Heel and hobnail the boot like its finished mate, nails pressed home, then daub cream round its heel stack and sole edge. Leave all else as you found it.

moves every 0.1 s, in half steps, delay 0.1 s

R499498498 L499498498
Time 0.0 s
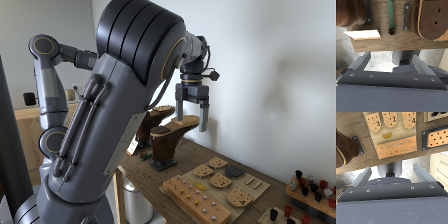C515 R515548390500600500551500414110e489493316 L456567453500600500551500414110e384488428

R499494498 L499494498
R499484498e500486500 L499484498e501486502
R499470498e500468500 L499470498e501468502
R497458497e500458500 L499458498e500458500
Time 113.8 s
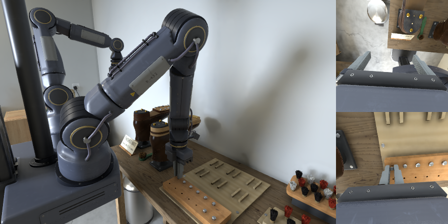C515 R507608409500600500562500422011e507481372 L430536499500600500563500422110e363457464

R499418502
R500404504
R503400511
R506398525
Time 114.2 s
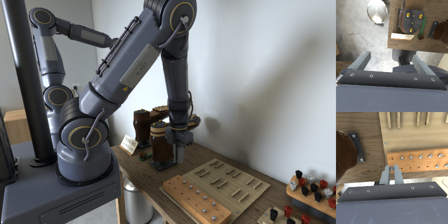C515 R507589410501600500562500422011e498472362 L430536499500600500563500422110e363457464

R511408544
R517418564
R522434576e514510527
R525448587
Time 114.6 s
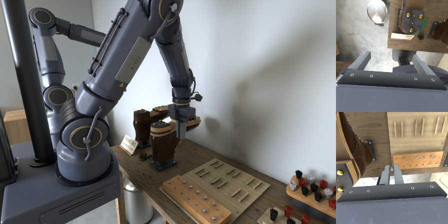C515 R511569423500600500562500422011e492467360 L430536499500600500563500422110e363457464

R528458594
R527464595
R526466593
R528466594
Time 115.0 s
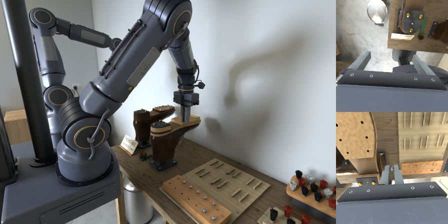C515 R517560444500600500562500422011e498473374 L430536499500600500563500422110e363457464

R528466594
R528466594
R528468594
R528474594
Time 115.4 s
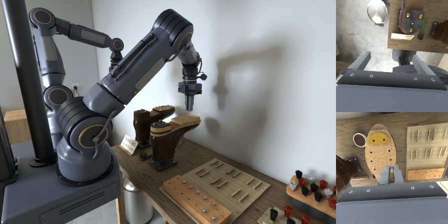C515 R523554463500600500562500422011e500479387 L430536499500600500563500422110e362457464

R524496584
R518532560
R512548531
R505542510
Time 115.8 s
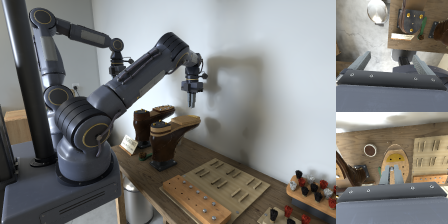C515 R528558480500600499562500422011e500492406 L430536500500600500563500422110e362457464

R502524501e510514503
Re509512501
hold
hold
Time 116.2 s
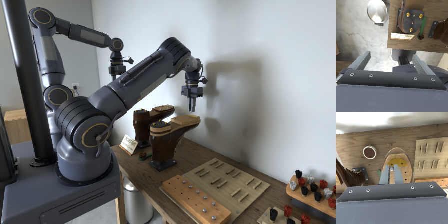C515 R528561480500600500562500422011e501494406 L430536500500600500563500422110e362457464

hold
R499508497
R498516499
R498518499
R499512497
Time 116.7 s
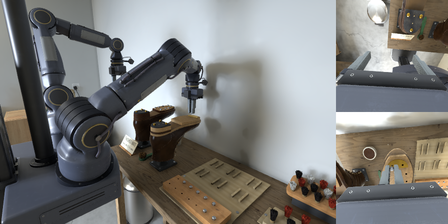C515 R528564480500600500562500422011e502494406 L430536500500600500563500422110e362457464

R499512497
R499512497
hold
hold
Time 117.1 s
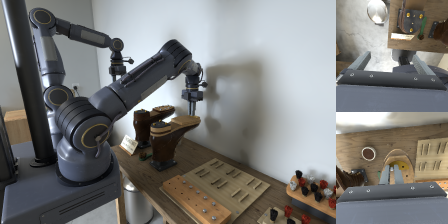C515 R528566480500600500562500422011e502495407 L430536499500600500563500422110e362457464

R500502500500500500511
hold
hold
hold
R499490497
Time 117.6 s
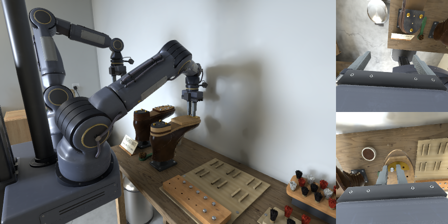C515 R528567480500600500562500422022e502496407 L430536500500600500563500422110e362457464

R498478496
R496468484
R492464463
R488470434
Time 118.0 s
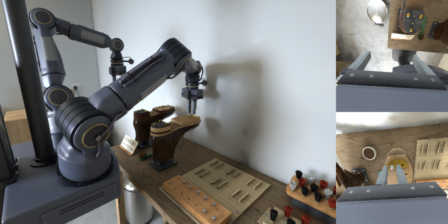C515 R528563479500600500562500422022e502493405 L430536500500600500563500422110e362457464

R482486410
R478498396
R478500396
R478500396
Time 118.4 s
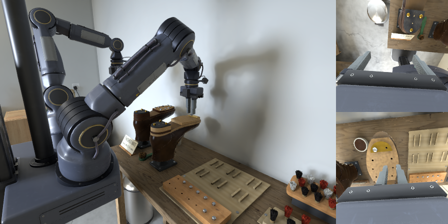C515 R524560459501600501562500422022e501478383 L430536499500600500563500422110e362457464

R477500398
R477500395e478464417
R477500395
R478502396
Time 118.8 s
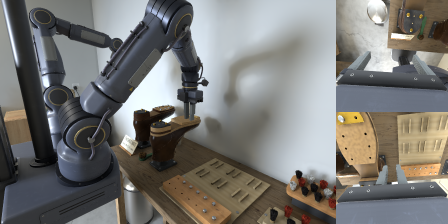C515 R520560439501600501562500422022e497472369 L430535499500600500563500422110e363457464

R477504398
R478514401
R479532403
R485554421
